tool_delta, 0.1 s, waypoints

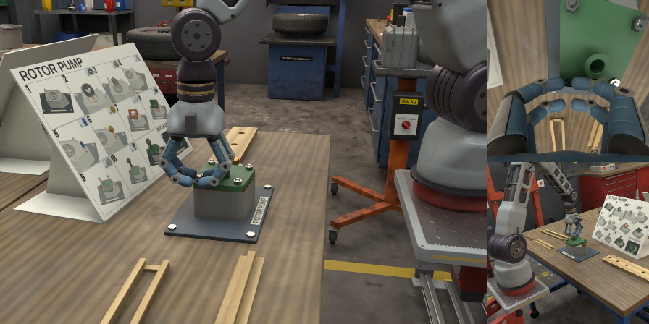R -76 327 782, -1 100 -1, 99 1 -10, 9, tips 18 -12 130, 18 13 131, -18 12 131, -18 -12 131. Base. Camera 405, 0 34 94, 100 -1 0

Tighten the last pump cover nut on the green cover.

R500497500500500519491t500505496i500490494m500491494r500509494 B500500500
